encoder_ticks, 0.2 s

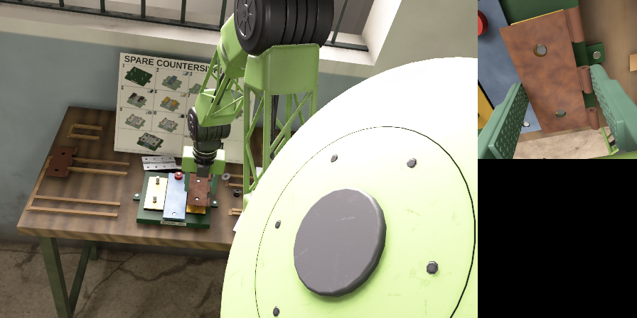R joints 19 19 138 0 24 20, 525 -157 62, 0 0 -100, -62 -79 0, 62. Torso joints 539. Base. Camera -124 412 1003, 50 -54 -68, -62 -77 15
2260,2260,3616,2045,2316,2272,62,539,0,0,2048

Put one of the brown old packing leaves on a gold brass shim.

2261,2266,3624,2053,2295,2263,49,539,0,0,2048
